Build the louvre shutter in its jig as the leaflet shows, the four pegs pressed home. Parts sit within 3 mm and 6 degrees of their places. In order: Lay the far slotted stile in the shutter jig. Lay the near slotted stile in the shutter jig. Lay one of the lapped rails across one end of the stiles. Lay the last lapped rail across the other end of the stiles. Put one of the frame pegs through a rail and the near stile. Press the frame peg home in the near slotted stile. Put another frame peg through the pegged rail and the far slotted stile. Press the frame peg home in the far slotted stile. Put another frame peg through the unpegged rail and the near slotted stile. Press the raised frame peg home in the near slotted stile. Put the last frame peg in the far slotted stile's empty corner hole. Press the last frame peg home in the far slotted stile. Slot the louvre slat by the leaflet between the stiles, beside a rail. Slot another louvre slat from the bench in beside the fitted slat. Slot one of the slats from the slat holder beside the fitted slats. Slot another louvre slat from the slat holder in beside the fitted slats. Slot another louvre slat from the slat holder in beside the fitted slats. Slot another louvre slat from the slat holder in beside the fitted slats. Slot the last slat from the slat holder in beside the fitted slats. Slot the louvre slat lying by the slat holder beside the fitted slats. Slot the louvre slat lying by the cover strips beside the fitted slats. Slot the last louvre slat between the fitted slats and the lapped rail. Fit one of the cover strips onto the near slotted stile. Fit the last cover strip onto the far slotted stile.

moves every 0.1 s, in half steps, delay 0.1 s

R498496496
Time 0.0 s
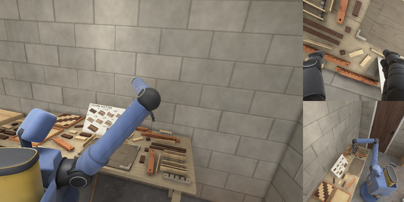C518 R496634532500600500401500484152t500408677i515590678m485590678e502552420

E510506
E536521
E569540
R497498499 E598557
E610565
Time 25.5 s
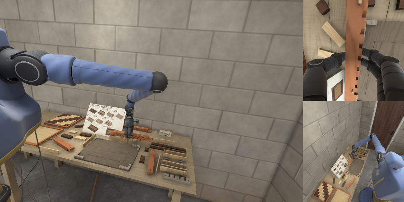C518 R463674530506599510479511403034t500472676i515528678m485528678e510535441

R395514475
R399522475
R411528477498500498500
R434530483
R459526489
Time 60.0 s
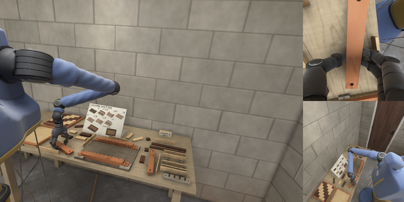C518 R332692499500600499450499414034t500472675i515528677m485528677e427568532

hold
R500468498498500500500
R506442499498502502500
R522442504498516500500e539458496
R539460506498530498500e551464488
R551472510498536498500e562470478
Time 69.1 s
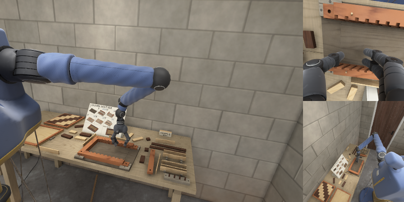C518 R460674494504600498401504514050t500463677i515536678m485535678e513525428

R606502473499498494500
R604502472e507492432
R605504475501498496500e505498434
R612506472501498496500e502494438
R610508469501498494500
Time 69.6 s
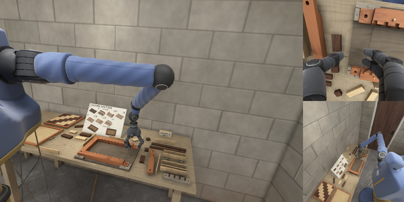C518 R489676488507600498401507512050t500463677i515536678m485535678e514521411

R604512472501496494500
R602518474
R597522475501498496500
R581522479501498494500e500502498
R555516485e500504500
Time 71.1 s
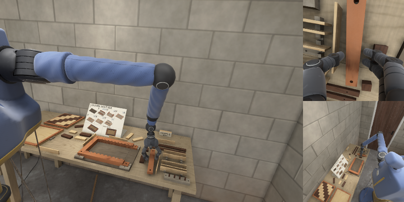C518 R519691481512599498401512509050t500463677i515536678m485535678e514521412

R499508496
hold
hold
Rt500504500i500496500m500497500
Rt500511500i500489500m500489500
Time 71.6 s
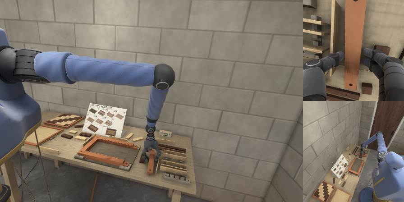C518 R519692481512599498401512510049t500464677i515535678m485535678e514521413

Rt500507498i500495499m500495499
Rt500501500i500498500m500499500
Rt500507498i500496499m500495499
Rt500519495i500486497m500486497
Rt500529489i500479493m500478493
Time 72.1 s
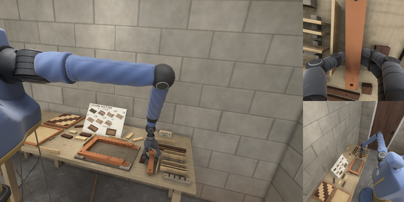C518 R519693481512599498401512509036t500471676i515529678m485529678e514521413

Rt500529488i500477493m500477493
hold
Rt500527489
Ri500478493
Rt500526490m500478493
hold
Rt500525490i500479493
Rm500479493
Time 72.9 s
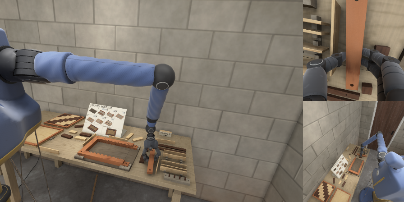C518 R519692481512599498401512509034t500472676i515529678m485529678e514521413

R498494500
R498484500
R498468498
R496446497500500502500
R490432498498502502500e500492464
R458440509498504502500
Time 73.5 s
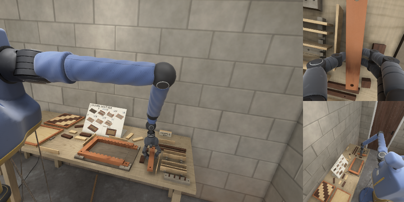C518 R519683481511599498401511510034t500472676i515529678m485529678e514518406

R426456520496506499500
R404474527494506499500
R402484528494508501500
R400490530496508501500
R400496526496508501500
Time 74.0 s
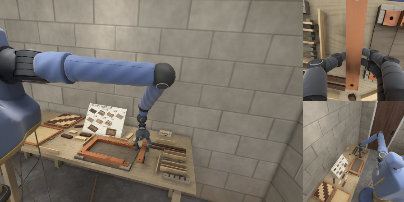C518 R496677488511599494402511516034t500472676i515529678m485529678e514521414

R405500525496508501500
R415506523496506499500
R445520513
R477530504t500524491
R496520497500500502500
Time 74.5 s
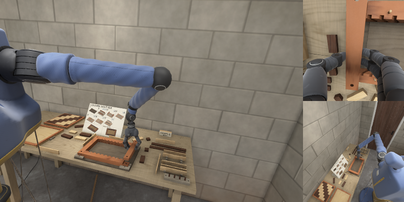C518 R479681493511599491403512519034t500472676i515529678m485529678e513526428

hold
hold
hold
R498496498
hold
hold
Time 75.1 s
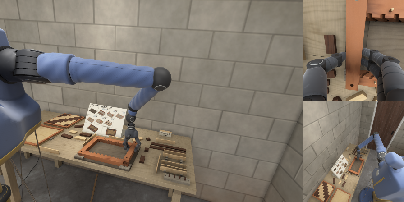C518 R479682492510599491403511519034t500472676i515529678m485529678e513526429

hold
R498498498
R498502498500502502500
R499506496
R501506496500502502500
R500506500500502502500
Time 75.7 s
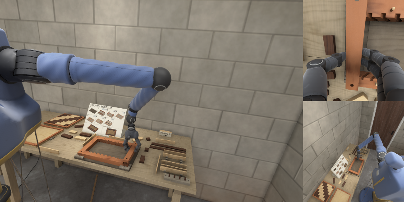C518 R479684492508599491403510521034t500472676i515529678m485529678e513526429

R500504502500500502500
R498504502502500502500
R496504499504500501500
R496506497506500499500
R497506495506500499500
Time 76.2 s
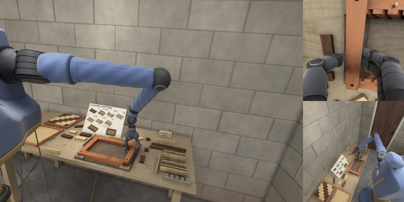C518 R479687493508599493403509521034t500472676i515529678m485529678e513526430

R495506495506500499500
R495506495504500499500
R494506497
R496506497502500500500
R496504497
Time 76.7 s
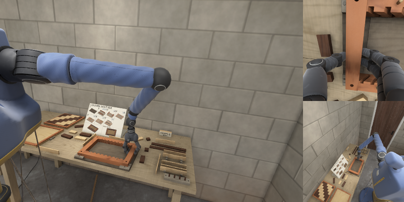C518 R479690492508600496403509521034t500472676i515528678m485529678e513527430

hold
hold
R496500497
R496502497
R496504497
hold
R498496498
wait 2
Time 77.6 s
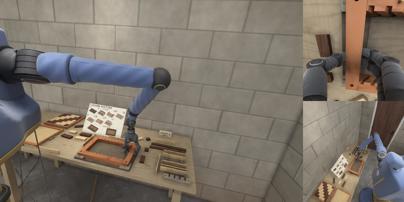C518 R479690492508600497403509521034t500472676i515528678m485529678e513527430

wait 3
Rt500521493i500482494m500482494
R496498497t500509498i500492498m500492498
Rt500499500i500501500m500501500
Rt500498500i500502500m500502500
Rt500498500i500503500m500503500
Rt500497500i500504500m500504500
hold
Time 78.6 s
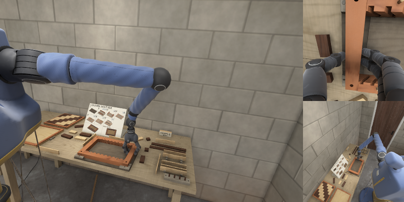C518 R478690492508600496403509521040t500468676i515531678m485531678e513527430

Rm500502500
Rt500498500
Rt500498500i500501500
Rm500501500
hold
Rt500499500
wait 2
R498480498
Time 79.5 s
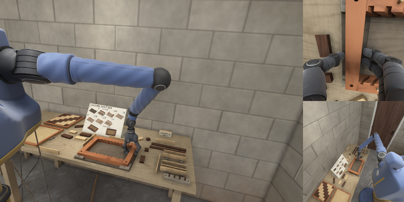C518 R478690492508600496403508521048t500464677i515534678m485534678e513527430

R498462498t500504500i500496500m500496500
R501450496t500512500i500488500m500489500
R508446491498498500500t500512500m500489500
R532448475498486502500t500511500i500489500m500489500
R564454456499472504500t500507498i500495499m500495499
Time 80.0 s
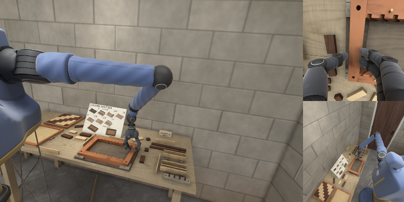C518 R482678490508600496402508517025t500476677i515523678m485524678e514522420

R583466441501466504500t500503500i500498500m500498500
R588476435502464502500t500505498i500496499m500497499e498464411
R590486436502464502500t500512496i500490497m500491497e495470420
R589490438501464504500t500501500i500499500m500499500e493470432
R589494438499464504500t500504499i500496499m500496499e493470444
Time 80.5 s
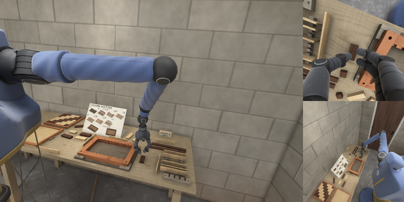C518 R505673475505600499401504485006t500487673i515515676m485516676e513511397

R590496436500466502500t500492503i500505502m500503502
R589502438500466502500
R592504436500464502500
R589508440502464502500e498490489
R589512440500464502500e499494494
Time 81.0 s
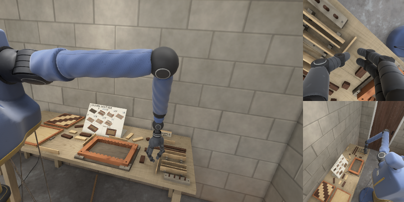C518 R529674458502600500411501454017t500479676i515519678m485519678e511504388

R587520439500464502500
R580528442500466502500
R564530456500472502500
R544528467498478500500
R521516483
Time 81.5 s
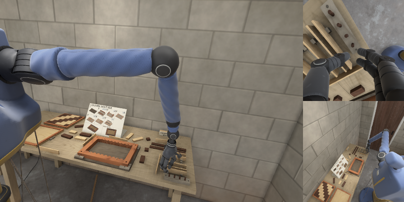C518 R548682445499600499428498431018t500479676i515519678m485519678e512505392

hold
R498496498500500498500
hold
hold
hold
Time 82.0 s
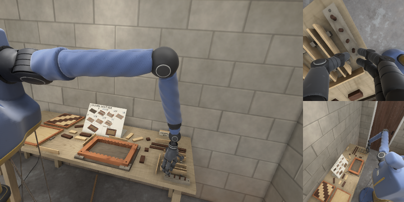C518 R549683444500600499429499430018t500479676i515519678m485519678e512505393

hold
hold
R496496501
R495498503
R498498502
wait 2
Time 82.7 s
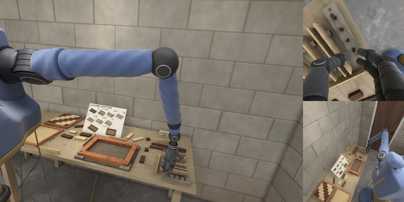C518 R549683445500600499429499430018t500479676i515519678m485519678e512505393

hold
R498500500
R498504500
R498506500
R500508500
R500508500
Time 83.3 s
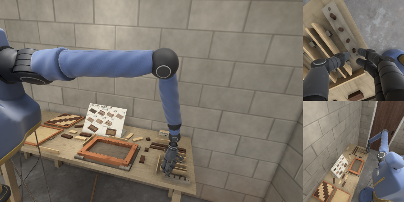C518 R549685445500600499429499430018t500479676i515519678m485519678e512506395

R498508500e504520515
R496508499
R496508499
R498508500
R498510502
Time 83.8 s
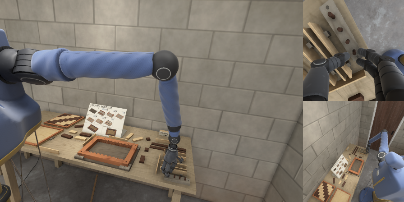C518 R549688445500600499429499430018t500479676i515519678m485519678e513508396

R498510502
R498508500
R498504498
hold
R498496500
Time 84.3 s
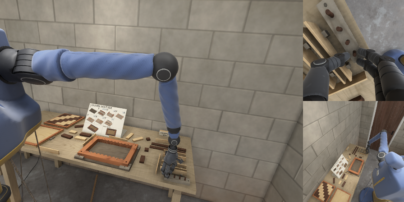C518 R549690445500600499429499430018t500479676i515519678m485519678e513509398

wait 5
Rt500504500i500496500m500497500
Rm500496500
Rt500505500i500495500m500496500
Rt500505500i500495500m500496500
Rt500499500i500495500m500496500
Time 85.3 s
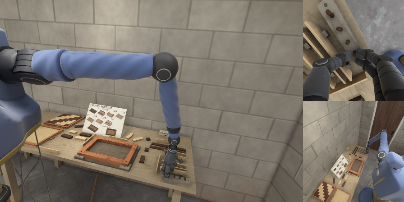C518 R549690445500600499429499430009t500483677i515514678m485515678e513509398

R496498497t500499500i500495500m500496500
Ri500500499m500496500
Ri500501500m500496500
Rm500496500
Rt500503499i500498500m500500499
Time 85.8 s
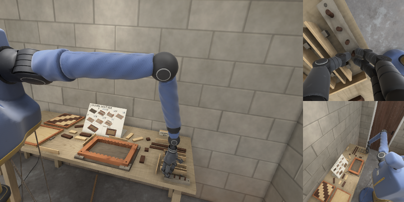C518 R549690445500600499429499430007t500482677i515513678m485509678e513509398

Rt500506498i500495499m500499499
hold
hold
hold
Rt500504499i500495498m500498499
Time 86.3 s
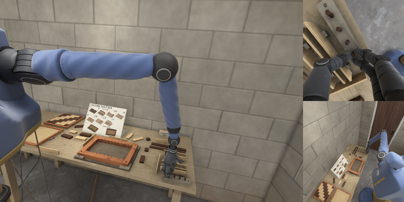C518 R549690445500600499429499430002t500486676i515511678m485508677e513509398

Rm500497499
Rt500505498i500494498m500497499
Rt500505498i500493497m500497499
Rt500506498i500492497m500497499
Rt500506498i500491497
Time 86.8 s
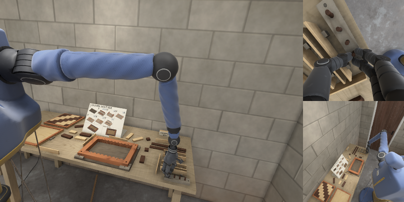C518 R549690445500600499429499430000t500487675i515511678m485505676e513509398

Rt500507497i500490496m500497499
Rt500507497i500489496m500497499
Rt500508497
R498496500
R498488500i500488495
